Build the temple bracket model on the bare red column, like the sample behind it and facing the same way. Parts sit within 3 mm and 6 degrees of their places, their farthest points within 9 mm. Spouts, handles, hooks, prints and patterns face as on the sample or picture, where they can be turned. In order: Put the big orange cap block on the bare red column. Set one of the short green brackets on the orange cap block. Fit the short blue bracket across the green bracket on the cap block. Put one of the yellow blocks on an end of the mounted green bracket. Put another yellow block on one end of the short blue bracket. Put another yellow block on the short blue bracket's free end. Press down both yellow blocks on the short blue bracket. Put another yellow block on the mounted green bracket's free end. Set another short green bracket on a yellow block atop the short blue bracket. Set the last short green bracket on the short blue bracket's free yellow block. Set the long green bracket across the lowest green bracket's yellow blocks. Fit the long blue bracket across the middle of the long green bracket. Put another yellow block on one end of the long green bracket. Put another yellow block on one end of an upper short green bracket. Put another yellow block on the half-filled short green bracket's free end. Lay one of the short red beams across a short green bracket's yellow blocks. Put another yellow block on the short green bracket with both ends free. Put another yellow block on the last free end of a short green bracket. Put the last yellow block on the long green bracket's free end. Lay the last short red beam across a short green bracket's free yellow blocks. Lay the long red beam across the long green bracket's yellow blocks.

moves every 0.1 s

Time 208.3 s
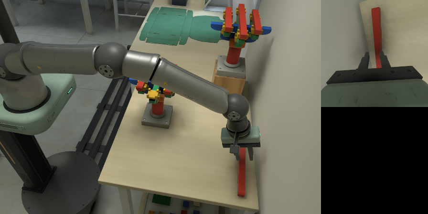C545 R570684369533594492409534522031e466606396

hold
hold
hold
R500509501
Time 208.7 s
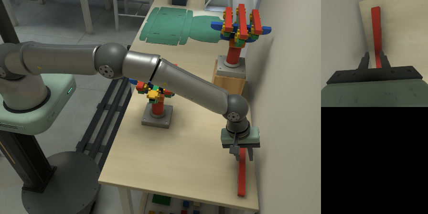C545 R570684369533594492409534522031e466606396

R500518501
R500519500
R500514500
R500511500
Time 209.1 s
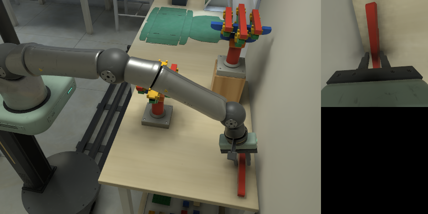C545 R570692369533594492409534522031e466610396

R501507500
R500503500
hold
hold
hold
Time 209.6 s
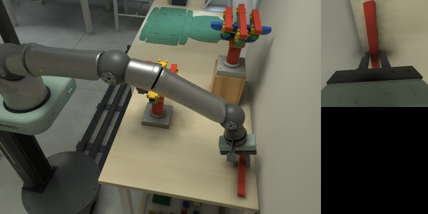C545 R570694369533594492409534522031e467611396

R500500500500500500469
hold
hold
hold
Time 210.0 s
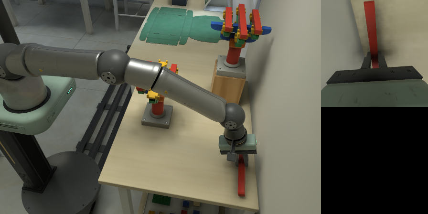C545 R570693369533594492409534522020e467611396

hold
hold
R500488500
R498474502
R491463509
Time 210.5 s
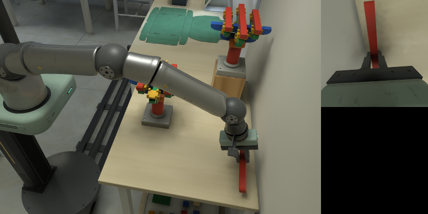C545 R569686370533594492409534522019e466607396

R482461517
R475461523500500501500
R472464526501500503500
R470467527502499505500
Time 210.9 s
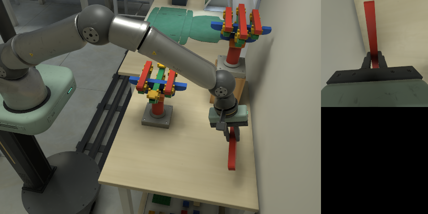C545 R559671379532594492408533522019e458582401

R468467528502499506500
R467467528501499506500
R467468528501499506500
R467470527502499507500e478469516
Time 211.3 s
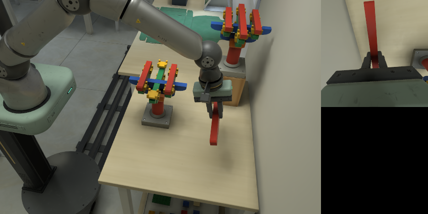C545 R545657391525597494406525521019e448564407

R466470527502499507500e477472516
R465470527502499507500
R464470527502499507500
R464471527501499507500
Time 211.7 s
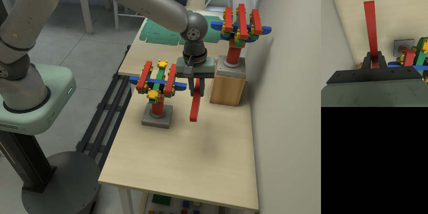C545 R527642405514599497403514520019e436552413

R463472528501499507500
R462474528502499507500
R461477529502499507500
R461483530501499507500
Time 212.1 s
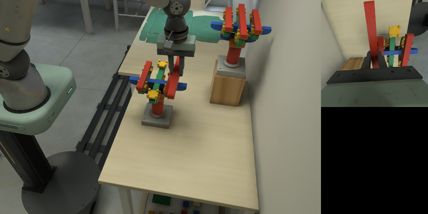C545 R512632415506600499402506519019e423543418

R461490529501499506500
R468502525
R477512519
R488515511
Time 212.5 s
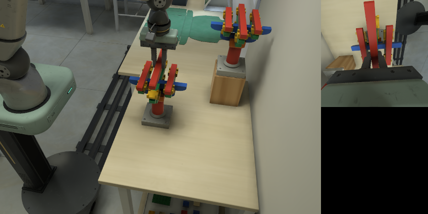C545 R498632426501600500402501518019e414538421

R495511504
R499506500
hold
hold
hold
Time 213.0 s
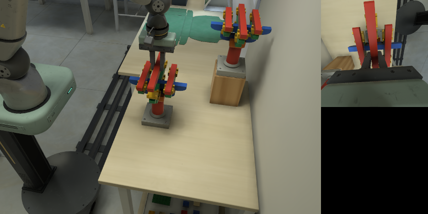C545 R496635427500600500402500518019e415538421

R501508500500500501500
R502516499
R502516499500500501500
R500510499
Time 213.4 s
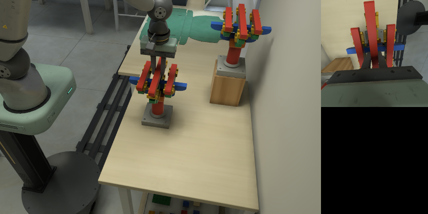C545 R497640427499600500402499518019e418539421

R500508500
R500508500
R499508501
R499509501
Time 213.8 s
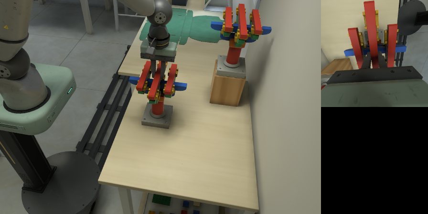C545 R497644427499600500402499518019e419540421

R499509500
R499511500
hold
hold
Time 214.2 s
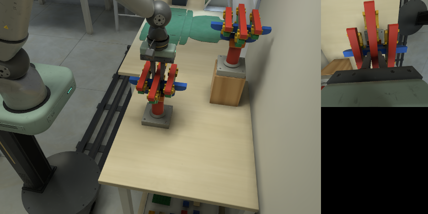C545 R497645427500600500402500518019e420540421

R500504500
R500501500
R500500500
hold
hold
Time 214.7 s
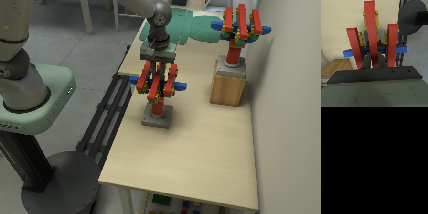C545 R497645427499600500402499518019e420540421

R500500500500500500512
hold
hold
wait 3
R500487500
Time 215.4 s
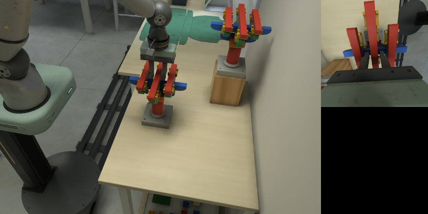C545 R497645427499600500402499518031e420540421

R498474500
R489467503
R479467505
R467472507
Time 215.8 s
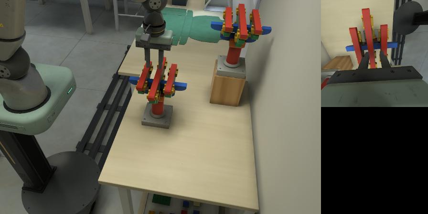C545 R492632428499600500402499518031e410536421

R460478508
R462485508
R468491506
R478495504
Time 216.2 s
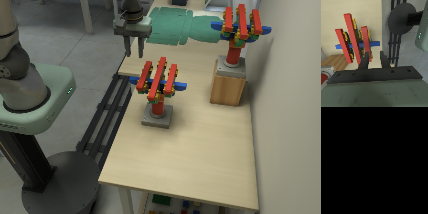C545 R476625431500600500402500518031e393531423

R486497503
R494499502
hold
hold
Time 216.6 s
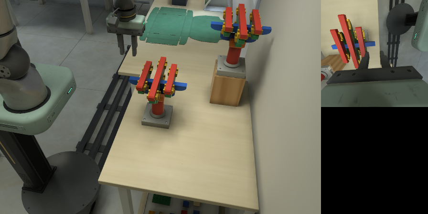C545 R472624432499600500402499518031e389531423

R501500500500500500540
R500500500500500500540
R500500500500500500540
R500500500500500500540
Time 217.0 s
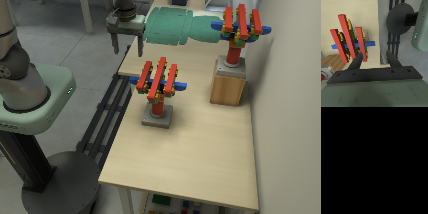C545 R472624432499600500402499518085e389531423

R500500500500500500539
hold
hold
hold
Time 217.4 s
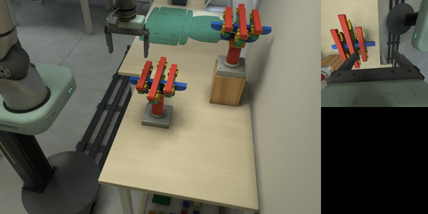C545 R472624432499600500402499518110e389531423

hold
hold
hold
hold
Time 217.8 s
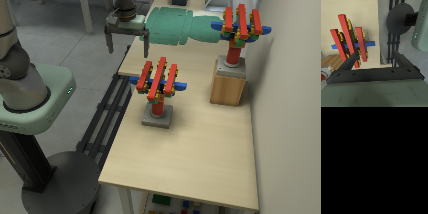C545 R472624432499600500402499518110e389531423

done
